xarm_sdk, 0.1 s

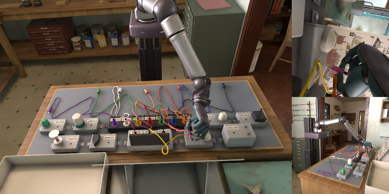R 782 160 976, 49 -69 -54, 83 56 3, 2, tips 17 34 106, 18 57 108, 7 45 62, -10 43 55, -22 42 51. Base. Camera 1318 32 1708, -73 -5 -68, 0 100 -6
arm.set_servo_cartesian([782.4, 160.0, 976.1, 176.9, 57.6, 121.6])
arm.set_gripper_position(19)
arm.move_thumb(17.4, 34.1, 106.2)
arm.move_index(18.3, 57.2, 108.2)
arm.move_middle(6.7, 45.4, 62.5)
arm.move_ring(-10.0, 42.8, 55.5)
arm.move_little(-22.2, 41.9, 50.6)
base.move(0.0, 0.0, 0.0)

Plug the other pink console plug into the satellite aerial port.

arm.set_servo_cartesian([781.2, 162.1, 973.0, 176.8, 57.6, 121.5])
arm.set_gripper_position(5)
arm.move_thumb(19.4, 51.6, 96.2)
arm.move_index(21.8, 40.2, 97.2)
arm.move_middle(6.7, 44.6, 63.0)
arm.move_ring(-10.2, 42.7, 55.7)
arm.move_little(-21.6, 41.5, 50.8)
